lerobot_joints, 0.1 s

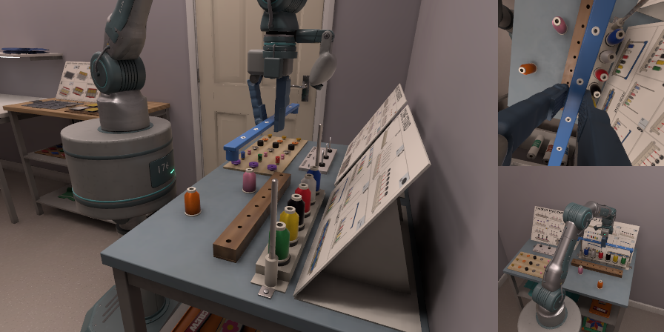R joints 20 31 89 0 61 75, 582 -207 237, -1 0 -100, 100 -9 -1, 20. Torso joints 236. Base. Camera 716 -834 395, -27 89 -37, 95 30 1
{"j1.pos": 20.5, "j2.pos": 31.1, "j3.pos": 88.7, "j4.pos": -0.2, "j5.pos": 60.6, "j6.pos": 74.8, "grip.pos": 23, "t1.pos": 235.9, "forward.pos": 0.0, "left.pos": 0.0, "turn_left.pos": 0.0}

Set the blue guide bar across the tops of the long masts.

{"j1.pos": 19.7, "j2.pos": 37.6, "j3.pos": 77.3, "j4.pos": -0.1, "j5.pos": 64.9, "j6.pos": 75.6, "grip.pos": 10, "t1.pos": 235.9, "forward.pos": 0.1, "left.pos": -0.1, "turn_left.pos": 0.0}
